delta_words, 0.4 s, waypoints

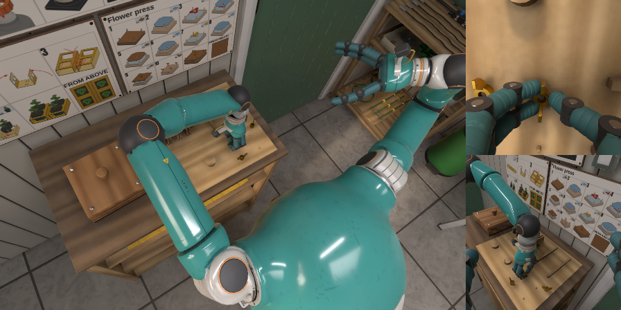R 303 502 472, -92 34 20, 15 -15 98, 126, tips 0 -75 146, 12 74 147, -12 74 147. L 85 867 473, 3 100 -3, -54 4 84, 7, tips 0 14 145, 12 -10 146, -12 -11 146. Base. Camera 892, 9 89 44, 99 -10 0

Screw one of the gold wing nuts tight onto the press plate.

R right 0 L right 0 close 7t500490497i500507498m500508497 B500500500
